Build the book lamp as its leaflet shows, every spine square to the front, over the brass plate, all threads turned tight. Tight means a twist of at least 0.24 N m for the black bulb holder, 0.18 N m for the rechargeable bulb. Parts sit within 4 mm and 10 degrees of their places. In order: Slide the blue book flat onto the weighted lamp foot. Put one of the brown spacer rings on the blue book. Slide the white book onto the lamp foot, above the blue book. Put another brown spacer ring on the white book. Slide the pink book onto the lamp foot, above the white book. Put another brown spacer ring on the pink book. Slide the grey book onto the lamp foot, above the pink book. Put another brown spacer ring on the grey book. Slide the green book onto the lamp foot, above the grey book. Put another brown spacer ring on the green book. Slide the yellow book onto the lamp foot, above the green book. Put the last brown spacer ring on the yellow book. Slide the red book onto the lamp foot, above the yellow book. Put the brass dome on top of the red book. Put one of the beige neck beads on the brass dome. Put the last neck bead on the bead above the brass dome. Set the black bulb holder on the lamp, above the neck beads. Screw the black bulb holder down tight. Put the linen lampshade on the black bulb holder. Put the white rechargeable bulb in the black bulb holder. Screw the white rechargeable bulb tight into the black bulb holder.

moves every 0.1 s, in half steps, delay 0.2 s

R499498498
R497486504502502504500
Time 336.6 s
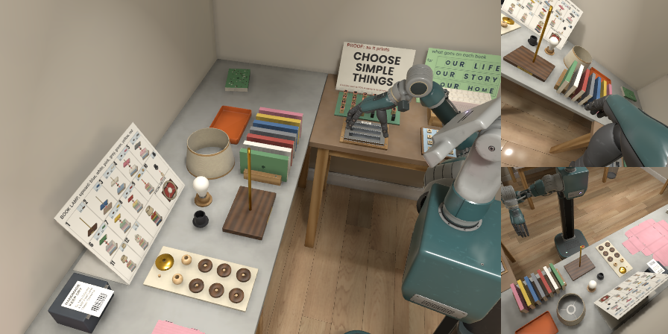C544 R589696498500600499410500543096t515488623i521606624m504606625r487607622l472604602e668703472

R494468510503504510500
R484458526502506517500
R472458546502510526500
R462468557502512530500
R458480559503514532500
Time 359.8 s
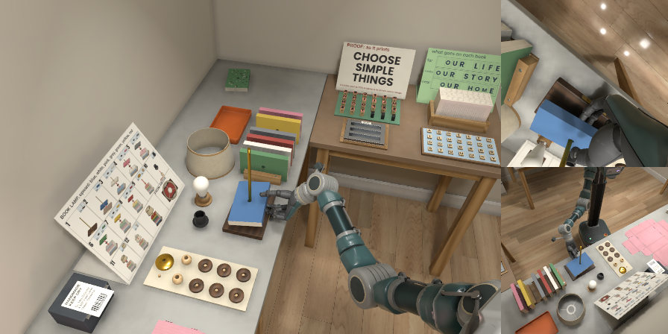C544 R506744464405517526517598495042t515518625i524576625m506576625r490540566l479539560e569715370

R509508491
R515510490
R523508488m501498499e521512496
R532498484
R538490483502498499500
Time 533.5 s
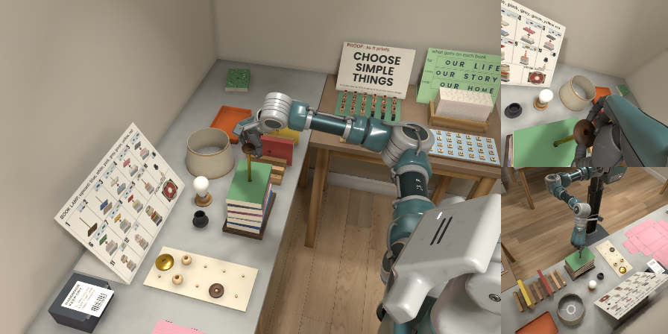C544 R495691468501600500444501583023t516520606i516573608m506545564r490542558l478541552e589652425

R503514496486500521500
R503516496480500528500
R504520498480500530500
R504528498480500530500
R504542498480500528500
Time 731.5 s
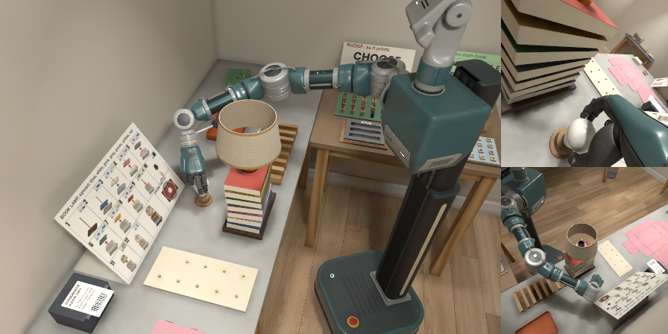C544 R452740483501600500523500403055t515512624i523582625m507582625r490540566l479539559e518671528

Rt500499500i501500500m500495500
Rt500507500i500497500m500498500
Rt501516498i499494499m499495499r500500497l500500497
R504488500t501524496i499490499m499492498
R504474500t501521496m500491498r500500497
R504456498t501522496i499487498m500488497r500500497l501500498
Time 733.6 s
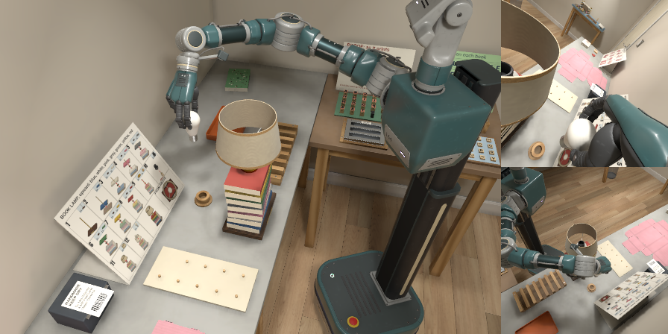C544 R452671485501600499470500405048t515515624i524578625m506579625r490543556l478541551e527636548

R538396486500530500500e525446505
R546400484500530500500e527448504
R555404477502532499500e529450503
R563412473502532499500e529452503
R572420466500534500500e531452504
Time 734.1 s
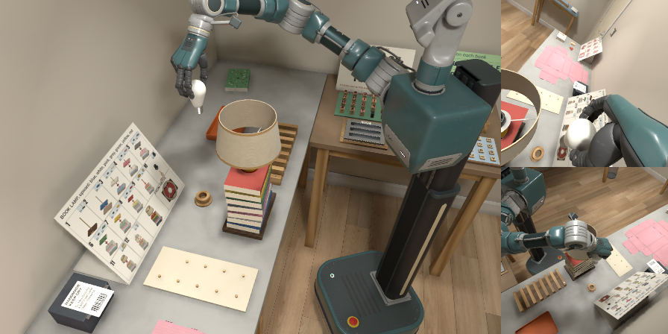C544 R461642483501600500443500418048t515515624i524578625m506579625r490543556l478541551e535620550

R579432462500534500500e535454503
R589450459502536499500
R592470456502536499500
R587502459500536500500
R572530466500532500500
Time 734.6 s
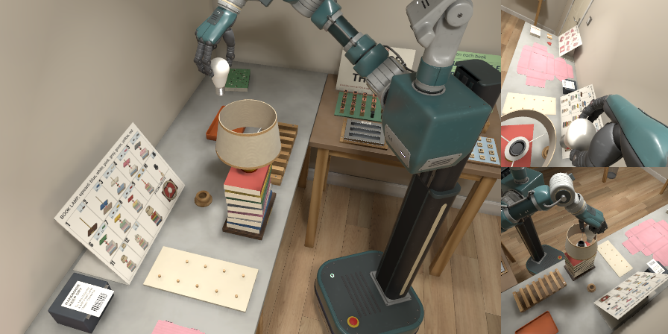C544 R478625475501600500423501437048t515515624i524578625m506579625r490543556l478541551e542610551

R547546478500526500500e515490508
R525544487500518500500
R511528495
R505510497
hold
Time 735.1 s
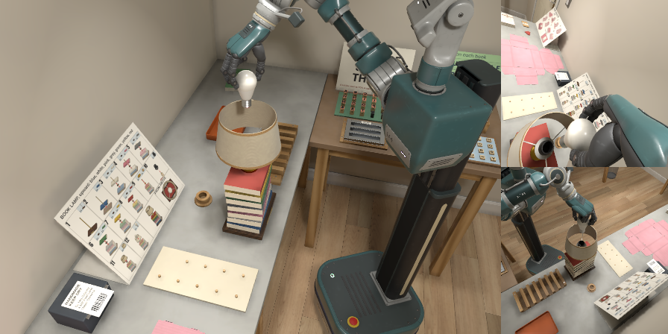C544 R494632467500600500409500459048t515515624i524578625m506579625r490543556l478541551e547605552

hold
hold
R504522496
R506546495
R506562495
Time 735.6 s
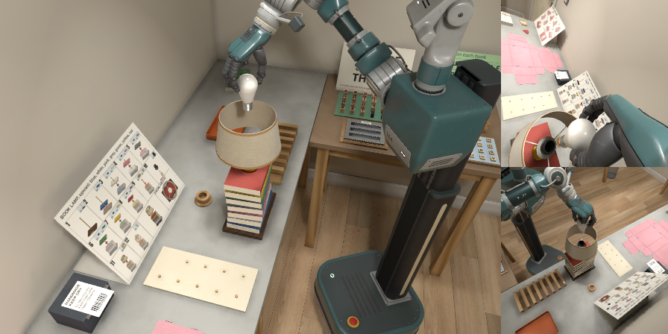C544 R494633467500600500409500459048t515515624i524578625m506579625r490543556l478541551e547605552

R509562495e495518512
R509562495e496516511
R509560495500500500500
R504552496
R501540497
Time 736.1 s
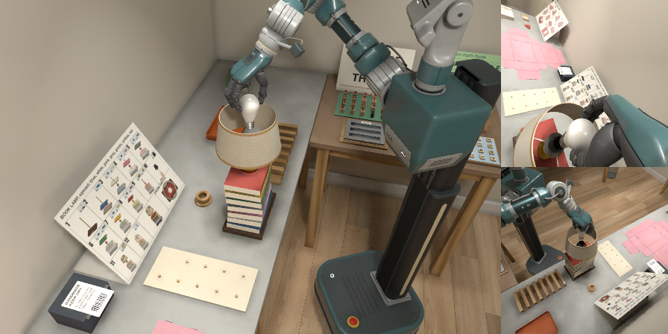C544 R495651466500600500409500459048t515515624i524578625m506579625r490543556l478541551e545611555

R500522500
R500510500
R500504500
R499506498
R501506497
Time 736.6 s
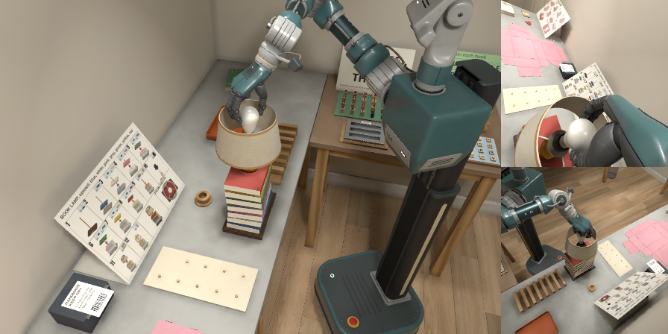C544 R494657467501600500409501459048t515515624i524578625m506579625r490543556l478541551e544613556

R504508498
R506512499
R504514500
R504514500
R504510498
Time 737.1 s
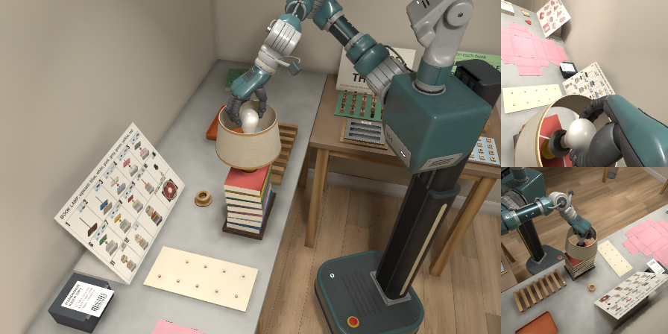C544 R494660467501600500409500459048t515515624i524578625m506579625r490543556l478541551e543614556

R504504498
hold
hold
R504502496500514500500
R506502495500530500500t503521497i498489499m500489498e499478480
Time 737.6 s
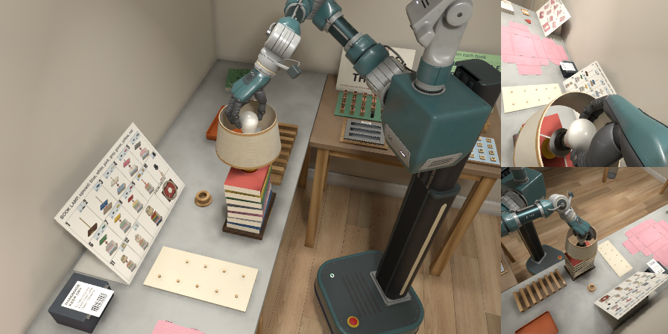C544 R494662467500600500409500460048t514515624i524578625m506579625r490543556l478541551e543615556

R506502495502552499500t504520497m500490498e496462462
R506504495502568499500i499490499e493452445
R504504496502582499500t504519497e489448429
R504504496502590499500t504518497
R504504496504594498500
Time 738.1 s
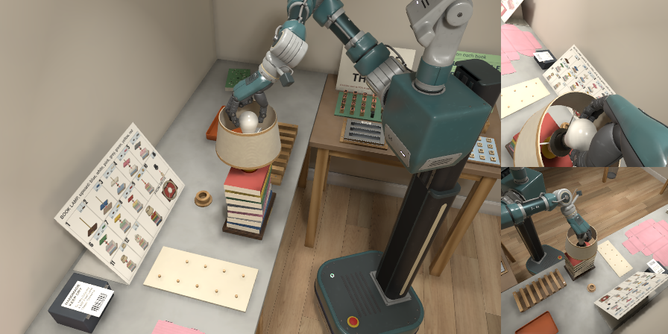C544 R494662467500600499400500507048t514516624i524579625m506579625r490543556l478541551e542605545

R505504497504596498500e484464407
R507504496502596499500
R507502496502596499500
R504502496501594497500e482494420
R504504496502594499500
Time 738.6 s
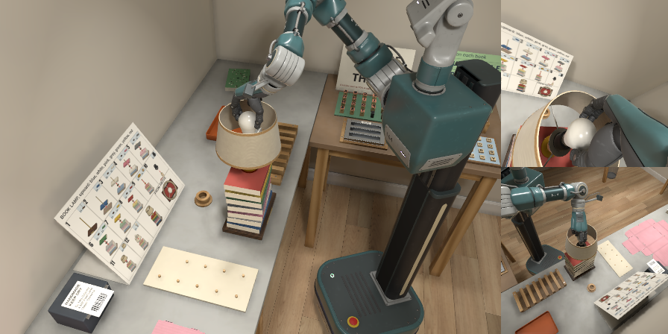C544 R494662467500600500433500574048t515516624i524579625m506580625r490543556l478541551e539597527

R506504495502596499500
R504502496502590499500
R504502496501556497500
R504502496499522498500
Rt500517498m500490498
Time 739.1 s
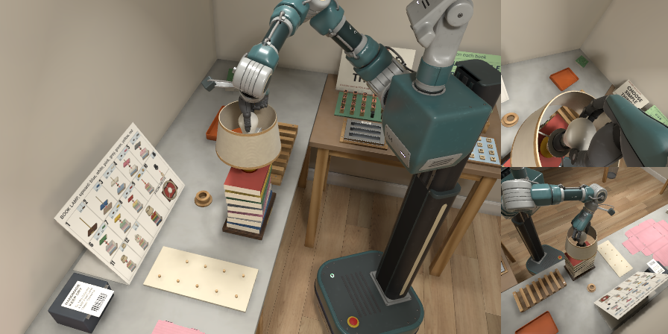C544 R494662466501600500509500600048t516516624i524579625m506579625r490543556l478541551e534598509

R506502495500500500500
Rt500513498i499491499m500492498
R506500495t500504500i499497500m500497500
Rt500499500i500501500m500501500
R504498496t500499500i500501500m500501500
Rt500498500i500501500m500502500
Rt500498500i500502500m500502500
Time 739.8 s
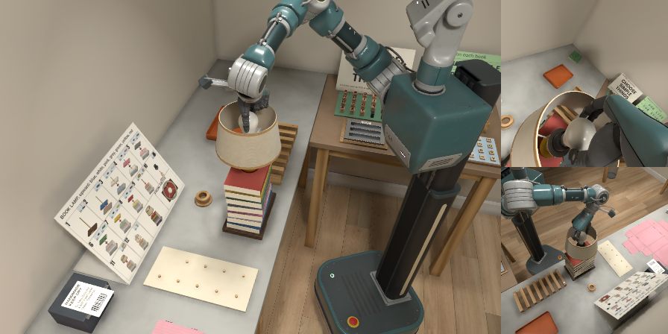C544 R494662466501600500511500599052t517514625i524582626m507582625r490543556l478541551e534598509

Rt500494500i500504500m500504500r500499501l500499501
R504500498t499495500i499504500r500499502l501498503
Ri499502500m500501500r500498506l501498505
Rt499499500r500499504
R501498502500494500500i500499500r500497504
R501498502500482500500r500498503l500500502e505494506
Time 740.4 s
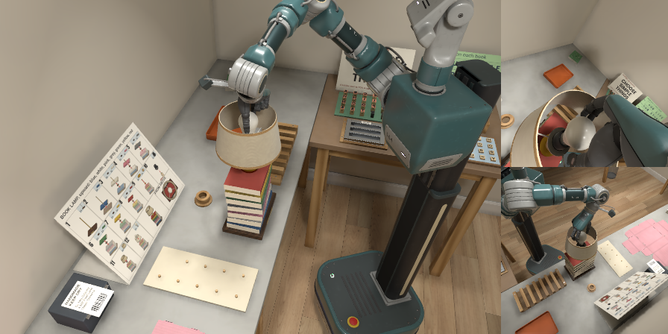C544 R495662466501600500510500599062t516508625i524586626m507585625r490541560l479539555e534598509

R503500501500462500500r500499503
R504500500500440500500l500500502
R504498498498416501500r500500502l500500502
R504498498498396501500r500501501e518496571
R504498498498388501500r500501501
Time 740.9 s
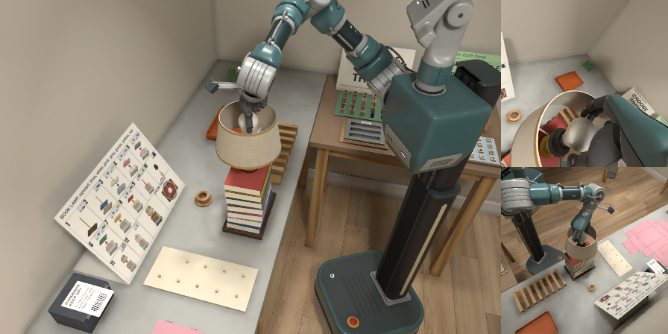C544 R494662467501600500477500597062t516508625i524585626m507585625r490539564l478539558e536597516

R505498497498386501500r500501501e518518598
R503500496498386501500
R503500496498386501500e517550610
R505500497497386499500
R505498497497386499500
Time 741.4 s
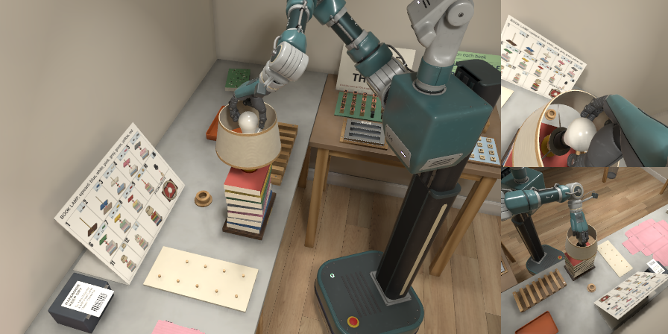C544 R494662467501600500405501532062t516508625i524585626m507585625r490540566l478539559e541603541

R504498498497392499500e513574583
R503500496497398499500
R503500496497400499500
R501500497497400499500e482576527
R500500500497400499500
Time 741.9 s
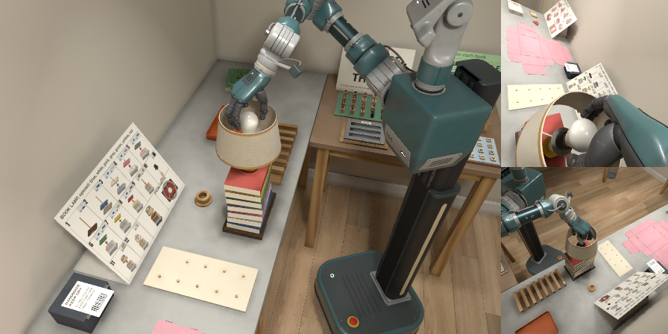C544 R495662466501600501421501439062t516508625i524585626m507585625r490540566l478539559e543620559

R500500500497398499500
R502498499497396499500
R503500496499392498500
R503500496499386498500
R503500496499384498500e442512420
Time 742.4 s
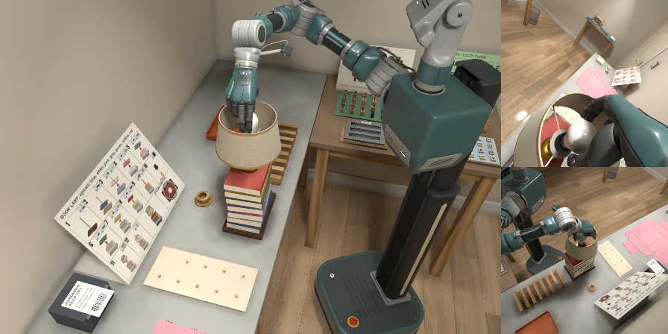C544 R494662467500600500500500400062t516508625i524585626m507585625r490540566l478539559e533633555

R503500496499384498500
R504498498499384498500e451502404
R504498498501398497500
R504498498502440499500
hold
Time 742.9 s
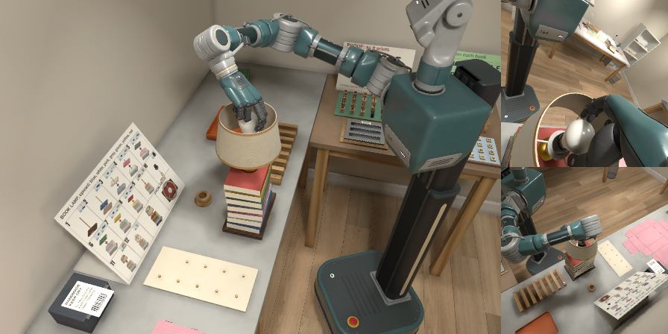C544 R494662466501600499586499449062t516508625i524585626m507585625r490540566l478539559e520634533

hold
hold
hold
hold
R503500496
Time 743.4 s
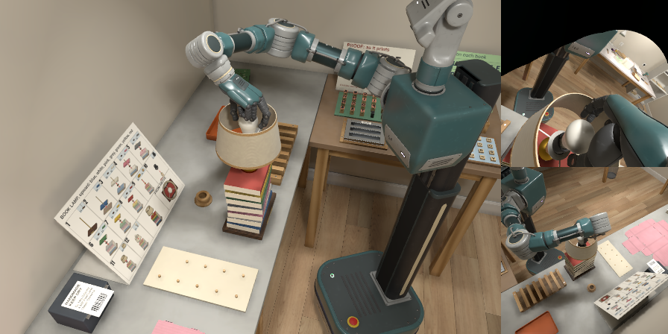C544 R494662466501600499593499464062t516508625i524585626m507585625r490540566l478539559e520635531

R503500496
hold
hold
R501500502m500499500
R500500504500504500500t499504500i500496500m500495500
R500500504500506500500
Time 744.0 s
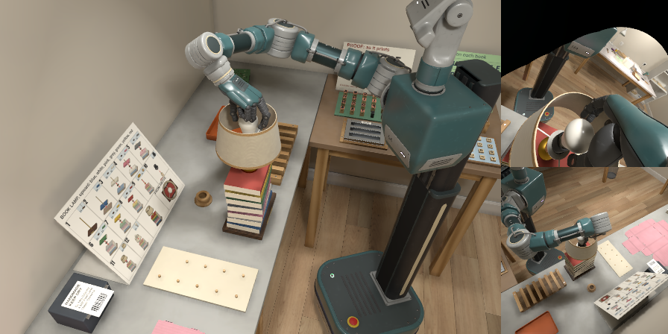C544 R494662466501600500593499463061t516508625i524585626m507585626r490540566l478539559e519635531

R503500501500510500500t500504500i500496500m500495500
R504498498500514500500t500504500i500496500
R504498498500520500500t500501500i500499500m500499500
R504500498501534502500t500505499i500498499m500497499r500500498l501500499e513496529
R504500498501552502500t501507499i499497499m500496498r500500497l501500497
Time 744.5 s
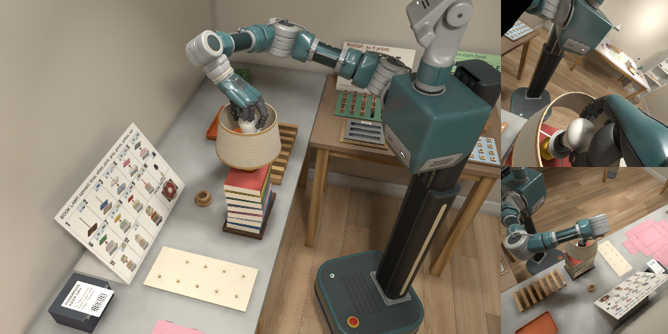C544 R494662467501600500589499453052t515513625i524580626m507580626r490540566l478539559e520635534

R505498497501578502500m500496499r500500497
R505498497500600500500t501508499i500495500m499494499r500500497l501500497e546494582
R505498497500612500500r500500497
R505498497500614500500r500500497l500500498
R504498496501614502500t502509500i499496500r500500497l500500498e555484564
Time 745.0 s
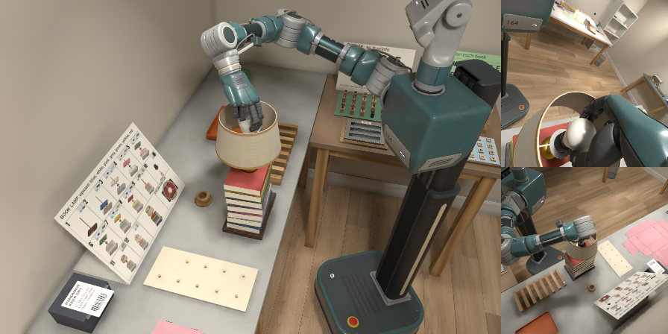C544 R494662467501600501535500406050t514514624i524579625m506578625r490540561l479539555e530633551

R504498496501610502500e553466547
R506498495501606502500t503509500m500496500r500501498l500501498
R506500495500602500500t503508500i500497500e533456512
R506500495501600502500t504507500m501497500r499501499l500501499e521452496
R506500495501600502500t504506500i500498500r499502500l500501500e509446478
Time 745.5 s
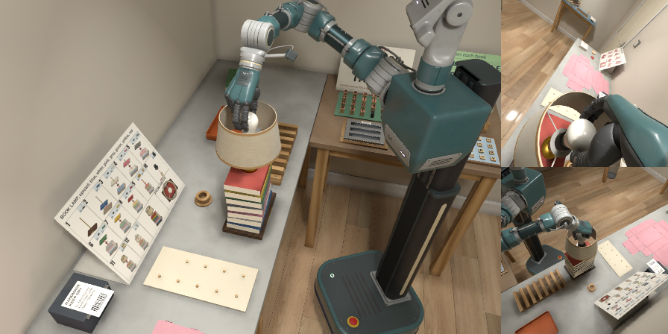C544 R494662467502600500442501419050t513513625i523578625m506578625r491541558l479540552e541625561

R504500496503602501500t504505499e498440456
R503500496503608501500t502504499i500499499r500500501l500500502
R504500498504614500500m500496499r500499502e484430414
R504500498504616500500t501504500m500495499
R504500498504616500500t501506500i499497501m499493499e481440391
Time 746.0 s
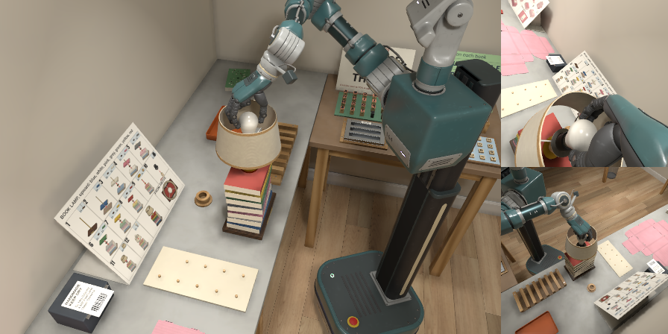C544 R494662466501600499400501499050t516514624i524579625m507580626r490541559l478541554e541609548

R504500500504616500500t500507499i499496500m499492498r500501499l501500499e487446386
R504500500504616500500i499495500r500501498l500501498e489458389
R506500499504616500500m500493499r500501497
R506500499504614498500t499505500i500496500m500494499e479496410
R506500499504614498500e481502418
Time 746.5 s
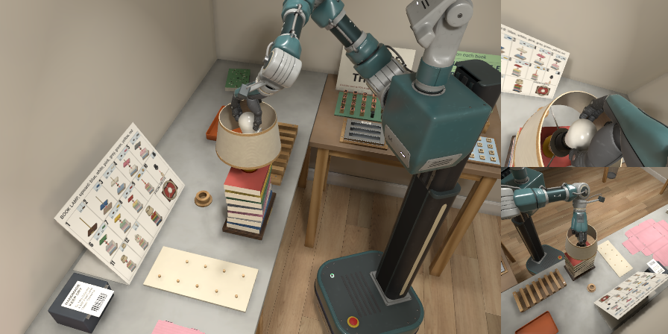C544 R494662466500600499448501585049t517515624i524579625m506580625r490542558l478541552e537598521

R508500498504598498500t498504500i499497500e495496428
R507500496504556498500r500500501e502494454
Rl501499501
hold
Rt498506499
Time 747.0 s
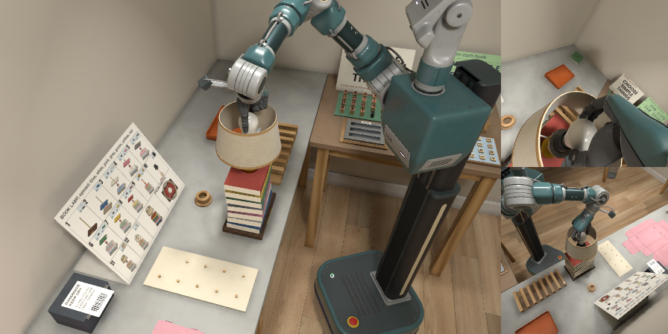C544 R494663467500600500511500599050t516514624i524579626m507580625r490542558l478541552e536596508

R507498496501498497500t499504500i500498500m500496500
R507498496501490497500t500501500i500499500m500499500
R507498496500476500500t500499500i500501500m500501500
R507500496500454500500t500498500i500502500m500502500
R505500497500434500500t500498500i500502500m500502500
R503500496499414498500t500497500i500502500m500503500e515494551
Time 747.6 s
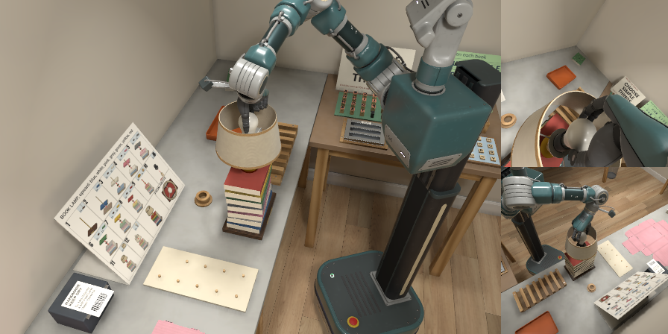C544 R494662467500600500503500600052t517514624i524580626m507581626r490542558l479541553e536596509

R503498496497400499500t499496500i500504500m500504500r500500502l500500502
R504498498498396501500m500502500r500498503l500500503
R504498498498396501500t499498500i500502500r500499503l500500503e516516593
R504500498498396501500t499499500l500500503
R504498496498394501500r500500502
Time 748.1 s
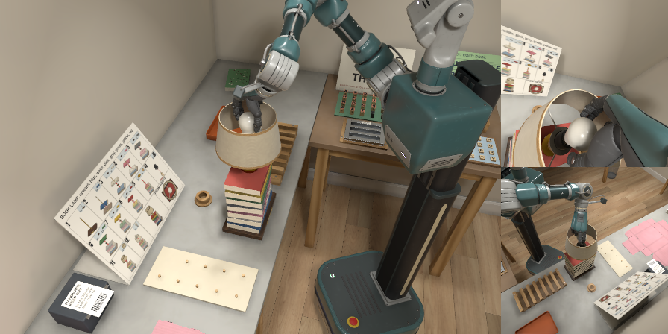C544 R494663466501600500426501567061t516509625i524585626m507585626r490541560l478541555e540596529

R505500497498394501500r500500502e514556603
R505500497498396501500r500500502l500500501
R504500496498396501500r500500502
R503500496497396499500r500500502
R502500499497400499500l501499501
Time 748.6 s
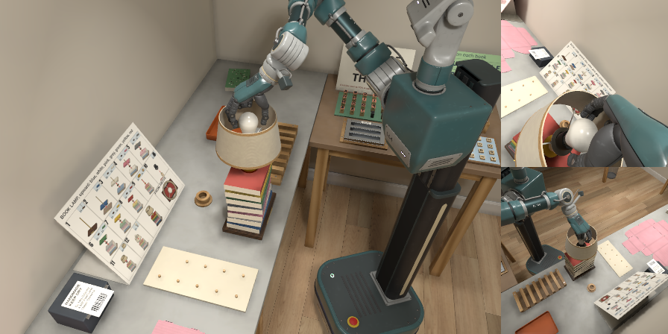C544 R495662466501600500402501479062t515508625i524585626m507585626r490541564l478540558e543611553

R500498500497402499500r500499501e487578536
R502498499497400499500r500499501e468592516
R500500500499398498500l500499501
R501502502499396498500
R502498499499394498500
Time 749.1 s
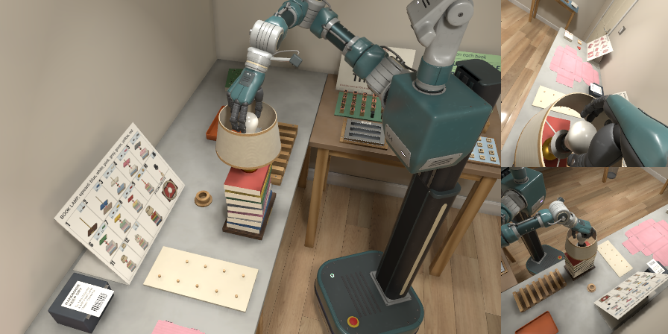C544 R495662466500600500457500410062t515508625i524585626m507585626r490540566l479539559e538630560

R504498498497394499500
R504500498499394498500
R502500499499394498500e446512420
R501500497499394498500e451500413
R502500499500394500500e459490411
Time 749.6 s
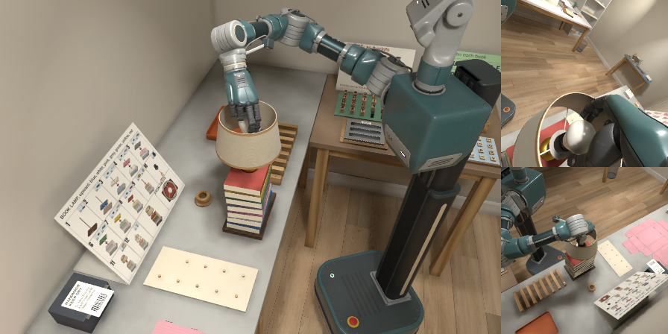C544 R494663467500600500548500412062t515508625i524585626m507585626r490540566l478539560e526636546

R504500498502402499500
R504498498502440499500
R504498498503478501500
hold
hold
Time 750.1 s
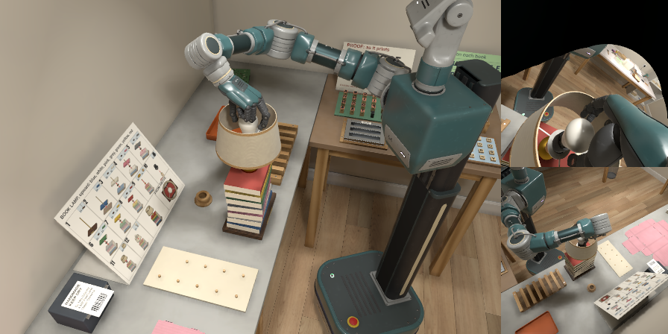C544 R494662466501600499595498468062t515508625i524585626m507585626r490540566l478539560e519636530

R504500498502500499500
Ri500501500m500499500
Rt500505500i500497500m500495500
R502500499500504500500
R503500501500506500500m500495500
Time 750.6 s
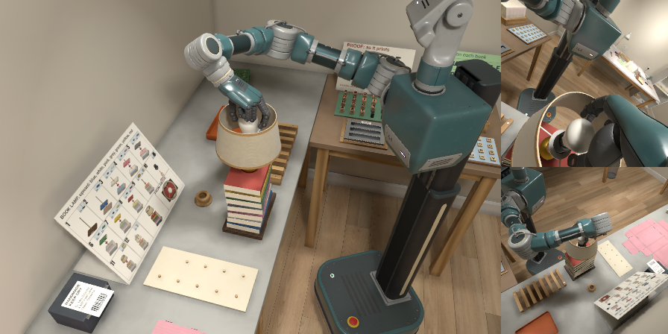C544 R494662466501600500595499468061t515508625i524586626m507584626r490540566l478539560e519635530

R503500501500508500500t499503500i500496500
R504500498500512500500t499500500i500500499
R504500498500516500500t500505500i500499500m500497499r500500499l501501499
R504500498501528502500t501508499i499498499m500495498r500500497l501500497e510494524
R504500498501544502500i499497500l501500497
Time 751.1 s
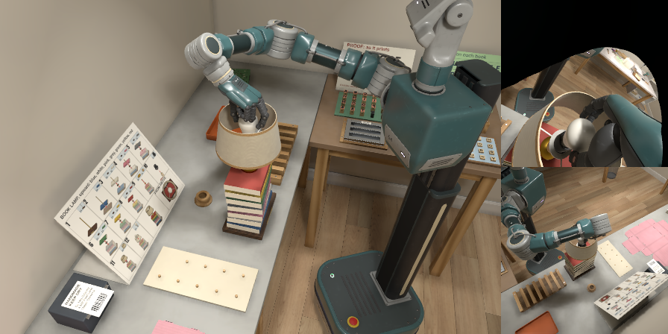C544 R494663467501600500592499461053t515513625i524581625m507580626r490540566l478539560e520636532

R504498498501568502500t502509499i500496500m499494499r500500497
R505498497500594500500r500500497l501500497e539500577
R505498497500610500500r500500497
R505498497500614500500r500500497l500500498e555492582
R507498496501614502500r500500497l500500498
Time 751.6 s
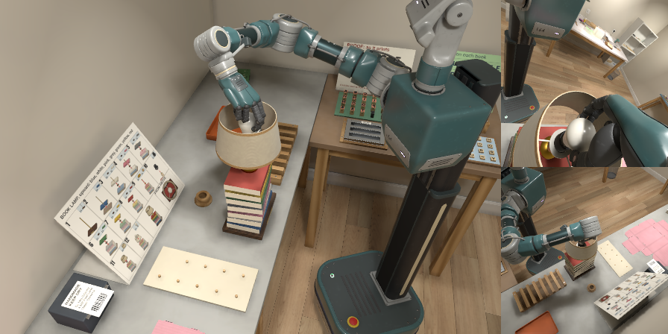C544 R494663467501600501555500416050t515514624i524579625m506578625r490540561l479539555e528635548

R507498496501612502500e555478560
R506498495501608502500t503508500i500499500r500501498l500501498e550464542
R506500495500604500500m501496500l500501499e540456522
R506500495501600502500t503507500r499502500l500501500e528454506
R506500495501600502500l500501500
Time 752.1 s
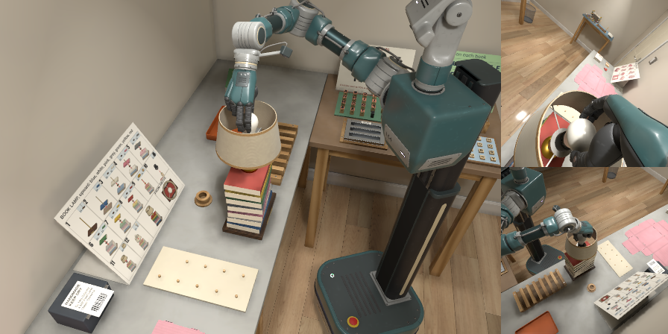C544 R494663467501600501460501408050t514513624i524579625m506578625r491540558l479540552e540627561

R505500493501600502500t504506499m500496499
R504500496503606501500i499500500l500500501e493438450
R503500496503612501500r500500501
R503500496504614500500t502506500i499499500m500493499e481428409
R504500498504616500500t501507500i500497500m500492499r500501500
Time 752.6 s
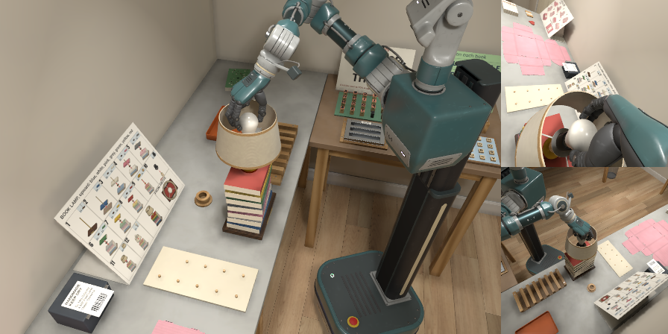C544 R494663466501600499403501476050t516515624i524580626m506580626r490542558l478541553e540613551

R504500498504616500500r500501498l500501499e486438388
R504500498504616500500t500507499m500493499l500501498e488450387
R504500500504616500500t500506499
R504500500504616498500t500505499i499498499e481488404
R504500500504614498500m500494499l501500501e488490410
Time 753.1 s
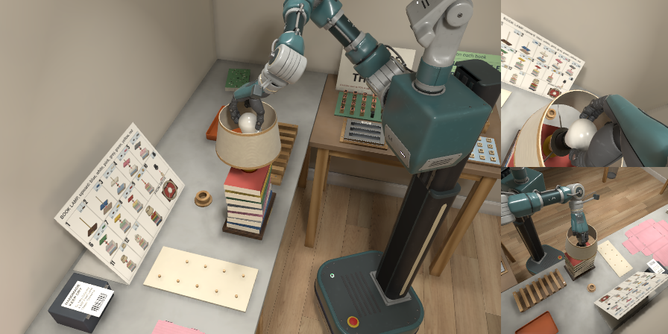C544 R494663466501600499430501571049t516516624i524580626m506581626r490542557l478541552e536599524

R506500499504610498500t499504500r500500501e494492418
R507498496503574501500t499507500m500492499
Rt498507499i500497500r500501500
Ri500496500r500501499l500500499
R505500497502500499500
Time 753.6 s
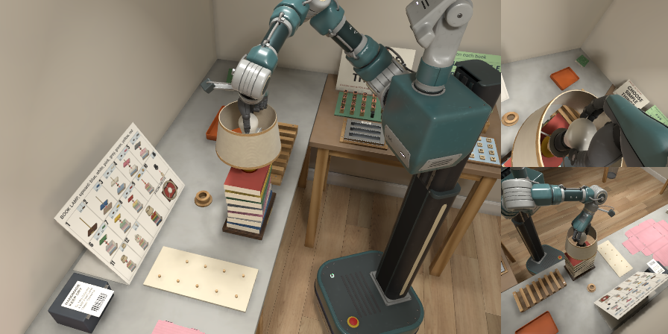C544 R494663466500600500506500600050t517515624i523580625m507580626r490542558l479542552e535597509

hold
Rt498506500i500498500m499495499
R505498497499492498500t499502500i500499500m500498500
R505498497499482498500t500499500i500501500m500501500
R505498497500462500500t500499500i500501500m500501500
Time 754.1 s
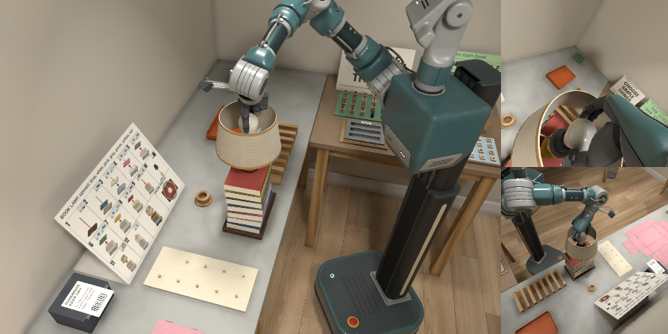C544 R494663467500600500507500600050t517515624i524580625m507580626r490543557l478542551e535597509

R503500496500440500500t500498500i500502500m500502500e510492529
R503500496498416501500t500497500i500502500m500502500
R503498496498398501500t500495500i500504500m500505500r500500501l500500501
R504498498498388501500t499496500m500504499r500498504l500500503e519508591
R504498498498386501500m500502499r500499504l500499503
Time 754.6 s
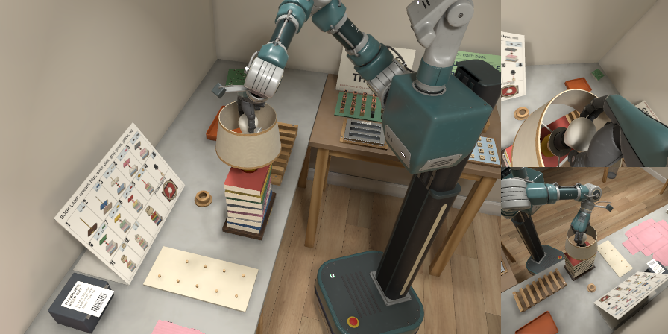C544 R494663466501600500457500590057t517511624i524583625m507583626r490543557l478542552e538596519

R505500497498386501500i499500500r500498505l501497504e517534610
R505500497497386499500t499500500m500499500r500499505l501498503
R504500498497384499500r500498503l501499504e516564611
R503500496498386501500r500500502
R503498496498392501500
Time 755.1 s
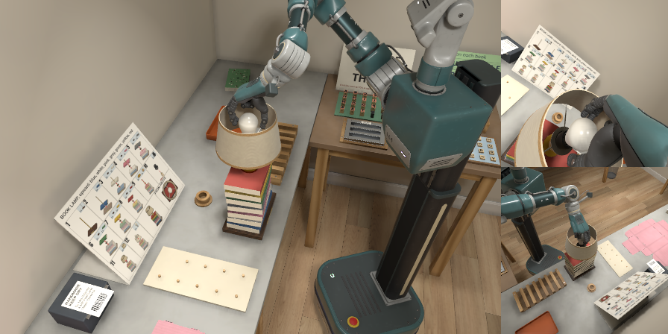C544 R495663466502600500400502510062t516508624i523585625m507586625r490540564l479539557e542606547

R504500498497396499500r500500501l500500501
R502498499497400499500
R500498500497404499500
R502498499497404499500
R502500499497402499500
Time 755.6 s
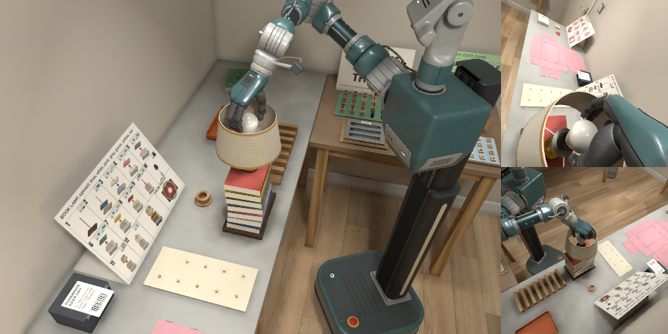C544 R495663466500600501434501424062t515508624i523585625m507585625r490540566l479539559e542623560

R502500499497400499500
R502500499499396498500e453524456
R502500499499390498500
R501498497499386498500e443512423
R502500499499384498500
